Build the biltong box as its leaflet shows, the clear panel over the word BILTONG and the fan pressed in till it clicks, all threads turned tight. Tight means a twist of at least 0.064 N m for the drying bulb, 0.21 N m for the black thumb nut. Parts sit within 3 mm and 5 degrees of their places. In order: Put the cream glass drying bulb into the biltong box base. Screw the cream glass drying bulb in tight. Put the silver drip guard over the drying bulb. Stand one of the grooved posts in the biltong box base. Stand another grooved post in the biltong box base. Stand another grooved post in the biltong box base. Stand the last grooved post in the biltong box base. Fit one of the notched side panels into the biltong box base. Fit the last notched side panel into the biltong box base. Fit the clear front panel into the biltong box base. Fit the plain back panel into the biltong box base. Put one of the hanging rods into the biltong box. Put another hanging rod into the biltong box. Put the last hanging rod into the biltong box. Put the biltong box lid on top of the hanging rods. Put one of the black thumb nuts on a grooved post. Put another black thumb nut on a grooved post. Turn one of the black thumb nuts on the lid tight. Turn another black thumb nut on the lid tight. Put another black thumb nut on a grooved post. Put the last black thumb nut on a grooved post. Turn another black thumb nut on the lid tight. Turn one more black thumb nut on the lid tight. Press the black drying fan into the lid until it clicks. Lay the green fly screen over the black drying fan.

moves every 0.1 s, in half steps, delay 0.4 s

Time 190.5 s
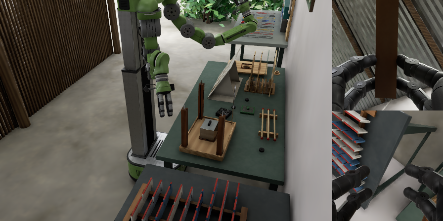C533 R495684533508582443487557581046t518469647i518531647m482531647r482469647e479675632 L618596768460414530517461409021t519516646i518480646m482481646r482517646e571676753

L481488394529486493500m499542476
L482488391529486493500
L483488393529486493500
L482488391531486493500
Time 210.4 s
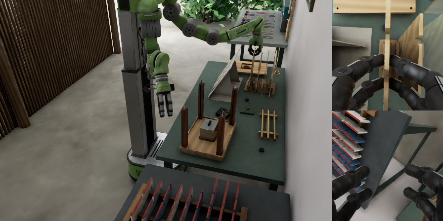C533 R495685533508582443487557581046t518469647i518531647m482531647r482469647e479675632 L656701754511594533594501466000t518506646i518491646m482491645r482506646e577667745

hold
hold
hold
L486488485497504503500
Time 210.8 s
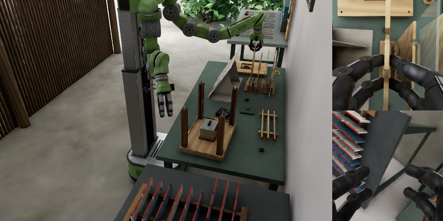C533 R495685533508582443487557581046t518469647i518531647m482531647r482469647e479675632 L656694753511594533594501466000t518506646i518491646m482491645r482506646e578662745

L477478462493508504500
L465466441489512505500
L457458426487516507500
L453454417485518508500
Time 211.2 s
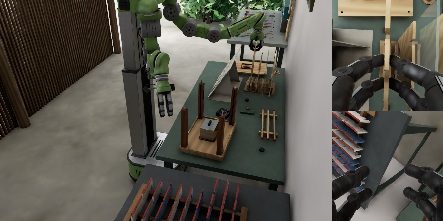C533 R495685533508582443487557581046t518469647i518531647m482531647r482469647e479675632 L656694753510594533594502466000t518506646i518491646m482491645r482506646e579662745

L452452413485518508500
L457452414486520503500
Re502502500 L460450413490524500500e467448473
L466448411491528498500
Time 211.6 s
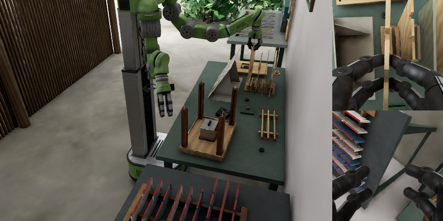C533 R495684533508582443487557581046t518469647i518531647m482531647r482469647e479675632 L649687740510596525590502457000t518506646i518491646m482491645r482506646e576659742

L468446411492530494500
L473446412496532491500
L479440412499534488500
L483438414501538485500
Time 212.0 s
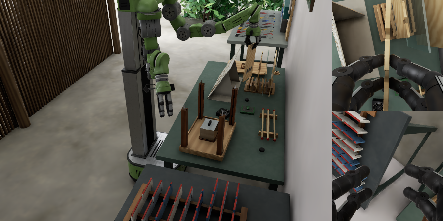C533 R495684532508582443487557581046t518469647i518531647m482531647r482469647e479675632 L641677722512598515582499443000t518506646i518491646m482491645r482506646e568649736

L488436415505542485500
L492434417508544482500
L495428421510548481500
L498424424512550481500
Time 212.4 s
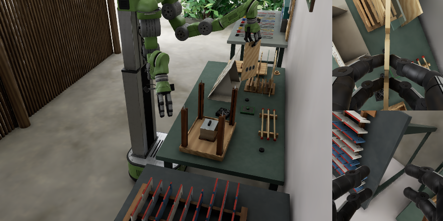C533 R495685532508582443487557581046t518469647i518531647m482531647r482469647e479675632 L637666703522597510567493426000t518506646i518491646m482491645r482506646e564643729

L499422428514552482500
L499416435515554484500
L498412441514554488500
L493408446511554493500
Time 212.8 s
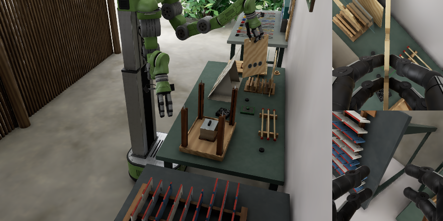C533 R495685532508582443487557581046t518469647i518531647m482531647r482469647e479675632 L636652685536593506538492408000t518506646i518491646m482491645r482506646e561638720

L488404451508552498500
L484404459503548505500
L479408466500544510500
L480424478498534511500
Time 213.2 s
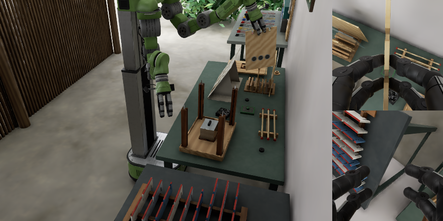C533 R495685532508582443487557581046t518469647i518531647m482531647r482469647e479675632 L636635671546589501500500400000t518506646i518491646m482491645r482506646e560627712

L485446487498524507500
L491472496497512505500
L496488501
hold
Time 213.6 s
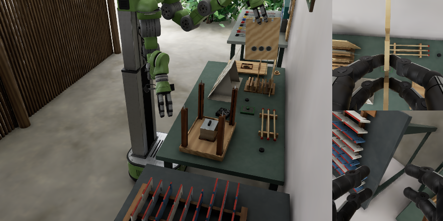C533 R495685532508582443487557581046t518469647i518531647m482531647r482469647e479675632 L633617661540591489468503405000t518506646i518491646m482491645r482506646e561608709

hold
L497500505500500498500
B496495500
B488488500
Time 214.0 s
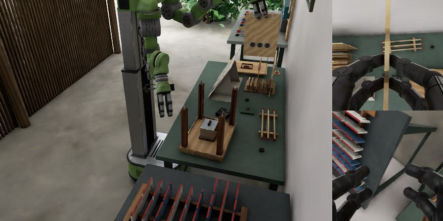C533 R495685532508582443487557581046t518469647i518531647m482531647r482469647e479675632 L632612659536592486461501408000t518506646i518491646m482491645r482506646e561599710

B478478500
B470470500
B463463500
B457457499
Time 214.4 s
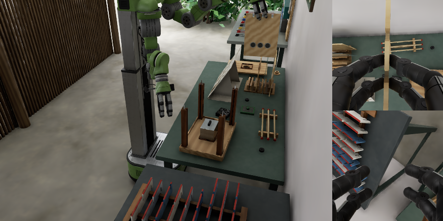C533 R494684532508582443487557581046t518469647i518531647m482531647r482469647e479675632 L631612659537592485461501408000t518506646i518491646m482491645r482506646e561600709

B454454499
B452452500
B452452500
B455454500
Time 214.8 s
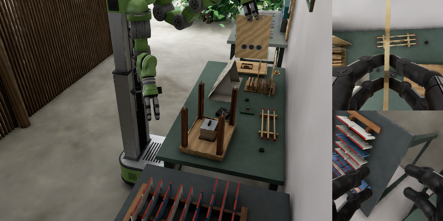C533 R477684524508582443487557581046t518469647i518531647m482531647r482469647e464675625 L614612651537592485461501408000t518506646i518491646m482491645r482506646e546600703

B459458500
B464463500
Lt499471481i501543466m501541469r501460470 B470471500
B478479500
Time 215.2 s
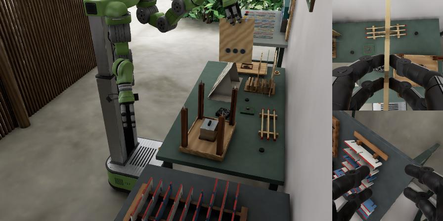C533 R451685512508582443488557581046t518469647i518531647m482531647r482469647e439675613 L589612638537592486461501408000t518506646i518491646m482491645r482506646e522600691

B488488500
hold
hold
hold
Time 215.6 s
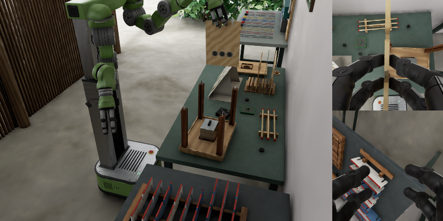C533 R435685503509582443488557581046t518469647i518531647m482531647r482469647e420675603 L571612630537592486461502408000t518506646i518491646m482491645r482506646e502600681

hold
hold
hold
hold
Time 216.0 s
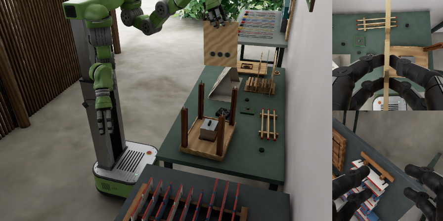C533 R432684502508582443487557581046t518469647i518531647m482531647r482469647e416675602 L569612629537592485461501408000t518506646i518491646m482491645r482506646e499600679

hold
L504500507
hold
Re500508492 L499500504
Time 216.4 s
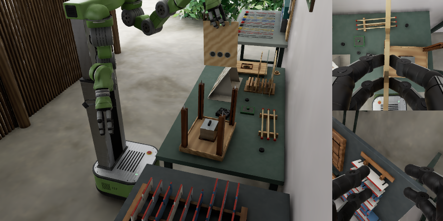C533 R431685502508582443488557581046t518469647i518531647m482531647r482469647e416675601 L568612628537592485460501408000t518506646i518491646m482491645r482506646e498600679

L495516503
L494536501
Re501496498 L497560503e505568497
L497580505
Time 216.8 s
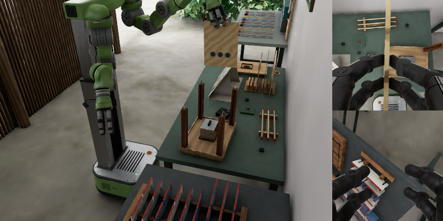C533 R432685502508582443487557581046t518469647i518531647m482531647r482469647e416675602 L569612629537592485461501408000t518506646i518491646m482491645r482506646e498600679

L496582509
L494564510
L494552508
L493544506
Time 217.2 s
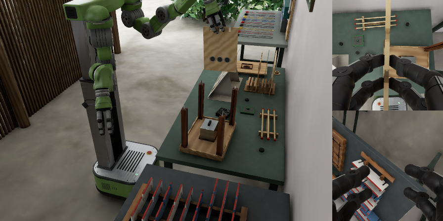C533 R431685502508582443487557581046t518469647i518531647m482531647r482469647e416676601 L568621628537592485461501408000t518506646i518491646m482491645r482506646e498607679

L495538503
L497534503
L499520502
L499508504
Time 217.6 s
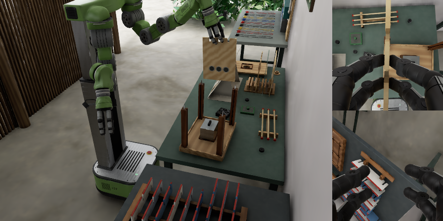C533 R432685502508582443487557581046t518469647i518531647m482531647r482469647e416676601 L568635629537592485461501408000t518506646i518491646m482491645r482506646e498622680

L499498504
hold
hold
L498500507
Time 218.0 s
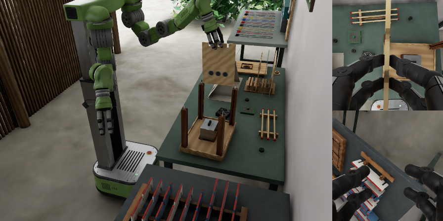C533 R431685502508582443487557581046t518469647i518531647m482531647r482469647e416676601 L568641629537592485461501408000t518506646i518491646m482491645r482506646e497628680

L496504509
hold
L498500507
hold
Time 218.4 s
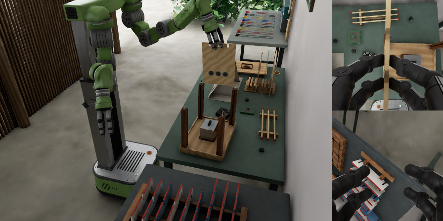C533 R431685502508582443487557581046t518469647i518531647m482531647r482469647e416676601 L568641629537592485461501408000t518506646i518491646m482491645r482506646e497628680

hold
hold
L496498501
hold
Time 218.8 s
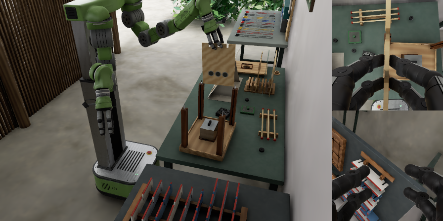C533 R431685502508582443487557581046t518469647i518531647m482531647r482469647e416676601 L568642630537592485461501408000t518506646i518491646m482491645r482506646e497629681

hold
hold
L499498506
hold
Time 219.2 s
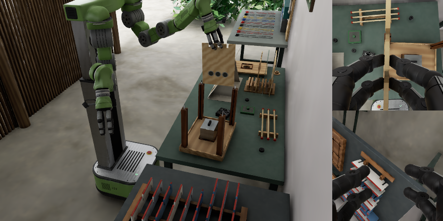C533 R431685502508582443487557581046t518469647i518531647m482531647r482469647e416676601 L567642630537592485461501408000t518506646i518491646m482491645r482506646e497629681

hold
hold
L497502505
L497508505
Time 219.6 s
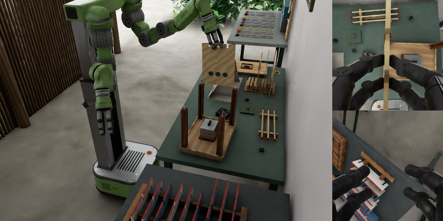C533 R431685502508582443487557581046t518469647i518531647m482531647r482469647e416676601 L568642630537592485461501408000t518506646i518491646m482491645r482506646e497629681

L495510505
L495508505
hold
L497498503
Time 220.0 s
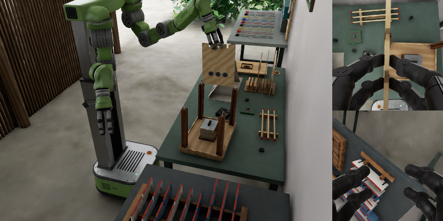C533 R431685502508582443487557581046t518469647i518531647m482531647r482469647e416676601 L568643630537592485461501408000t518506646i518491646m482491645r482506646e497630681

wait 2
L497502505
L497508505
L497512505
L497512503
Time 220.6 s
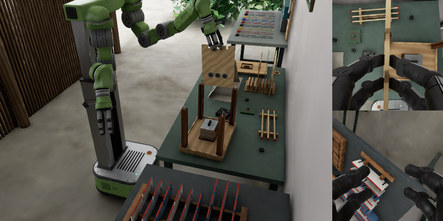C533 R431685502508582443487557581046t518469647i518531647m482531647r482469647e416676601 L567644631537592485461501408000t518506646i518491646m482491645r482506646e496632681

L499510502
L499510502
L497506505
hold
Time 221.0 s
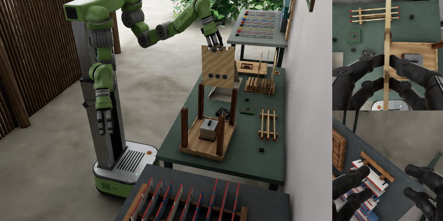C533 R431685502508582443487557581046t518469647i518531647m482531647r482469647e416676601 L567646631537592485461501408000t518506646i518491646m482491645r482506646e496633681

hold
hold
L508506500501502506500
L517516496502502510500
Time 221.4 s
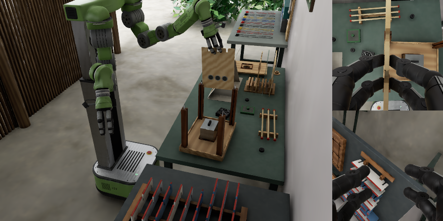C533 R431685502508582443487557581046t518469647i518531647m482531647r482469647e416676601 L567648631537592485461501408000t518506646i518491646m482491645r482506646e496635681

L518530498502500510500
L510542500501500506500
L503562503
L497580505t500472481i501543465m501541468r501461470
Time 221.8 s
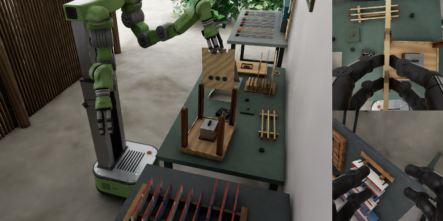C533 R431685502508582443487557581046t518469647i518531647m482531647r482469647e416676601 L568649630535593486460501408000t518506646i518491646m482491645r482506646e497635681

L497592505
L497594503
R499498502 L499594502
L499594502
